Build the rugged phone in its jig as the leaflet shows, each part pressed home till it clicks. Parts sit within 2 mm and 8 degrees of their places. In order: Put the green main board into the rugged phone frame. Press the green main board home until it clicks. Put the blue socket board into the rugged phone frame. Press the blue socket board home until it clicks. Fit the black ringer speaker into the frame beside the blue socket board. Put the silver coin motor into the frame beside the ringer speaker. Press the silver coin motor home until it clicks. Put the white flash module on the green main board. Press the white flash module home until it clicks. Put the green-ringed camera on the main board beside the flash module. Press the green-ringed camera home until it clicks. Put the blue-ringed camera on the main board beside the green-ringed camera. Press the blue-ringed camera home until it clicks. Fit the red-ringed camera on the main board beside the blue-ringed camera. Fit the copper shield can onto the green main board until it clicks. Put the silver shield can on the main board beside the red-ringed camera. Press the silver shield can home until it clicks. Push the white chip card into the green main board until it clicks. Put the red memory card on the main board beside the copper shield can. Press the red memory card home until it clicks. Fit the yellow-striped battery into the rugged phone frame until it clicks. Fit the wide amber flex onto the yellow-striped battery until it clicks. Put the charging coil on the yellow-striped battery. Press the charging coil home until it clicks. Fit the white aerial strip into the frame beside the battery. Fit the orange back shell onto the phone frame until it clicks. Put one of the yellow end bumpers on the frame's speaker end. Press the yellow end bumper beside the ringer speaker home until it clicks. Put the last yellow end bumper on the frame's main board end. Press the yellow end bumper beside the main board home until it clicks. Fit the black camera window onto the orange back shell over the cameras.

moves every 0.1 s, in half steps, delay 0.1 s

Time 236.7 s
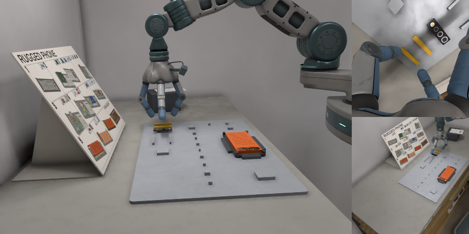C514 R490561500501600500400501497049t500466658i624500638m500534657r376500638e558473500

R500502500t500501500m500499500
R499514501t500504499i499500501m500495499r501500501
R499526501499500501500t500504500i500500499m500497500r500500501
R500528503t500503499i499500500m500495499r501500501
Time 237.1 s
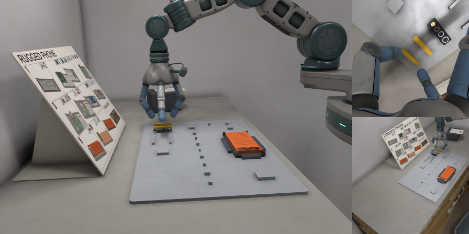C514 R490563500500600500400500497045t500468657i624500639m500532657r376500638e558474500

R501518501t500499500i501500499m500501500r499500500
R500510500t500500501m500500501
R499506499t500500501m500501501
Rt500501500e500510503
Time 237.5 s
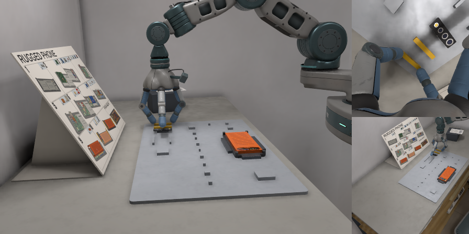C514 R490567500500600500400500497043t500469658i624500638m500531657r376500638e558475501

hold
hold
hold
Rm500499500
Rt500503499i497500503m500494498r502500502
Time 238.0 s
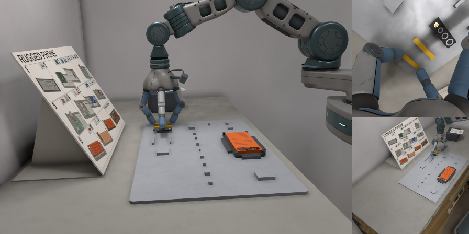C514 R490567500500600500400500497042t500470657i624500638m500531658r376500638e558476501

Ri494500505r504500504
Ri493500506r505500505
Rt500502499r505500504
Ri494500505
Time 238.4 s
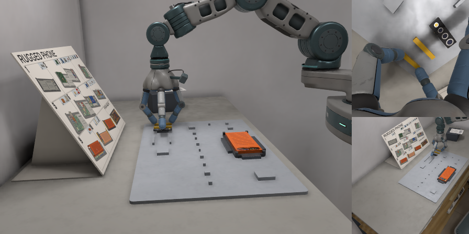C514 R490567500500600500400500497036t500472657i619500643m500527657r380500641e558476501

Ri494500504r503500502
Rt500502500i496500503r505500504
R500492500r506500504
R500484500i498500501
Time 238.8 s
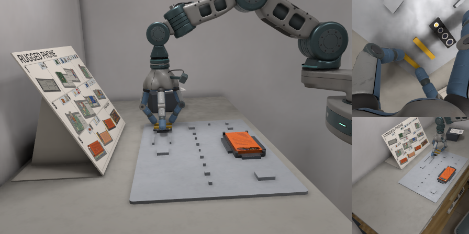C514 R490567500500600500400500497036t500472657i613500647m500527657r385500645e558476501

R500476500r503500502
R503472497
R515472489
R534476477
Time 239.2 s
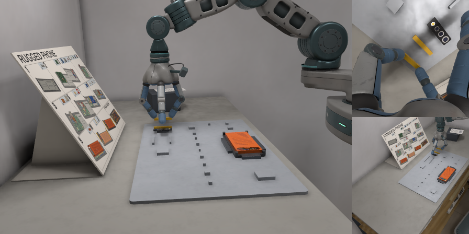C514 R490561499500600500400500497036t500472657i611500648m500527657r388500648e559474501

R563480457
R587484438
R600486429
R605492427
